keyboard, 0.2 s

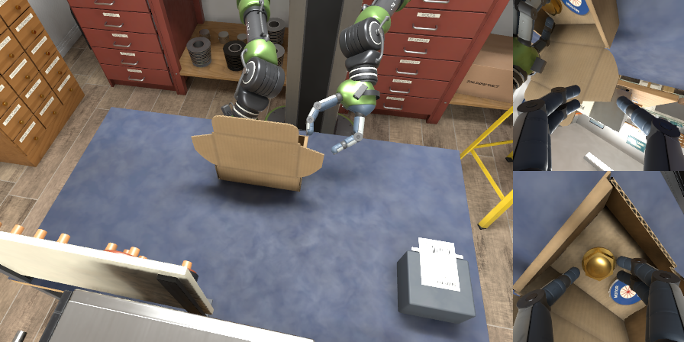R -58 728 545, 2 100 1, 77 -2 63, 53, tips 0 -36 145, 12 34 146, -12 34 146. L 125 589 485, -64 43 -64, 77 29 -57, 52, tips 0 35 145, 12 -34 146, -12 -34 146. Base. Camera 764, -3 83 56, 100 4 0

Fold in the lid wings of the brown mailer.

R> a2 r28 w2 k1 e1 l1
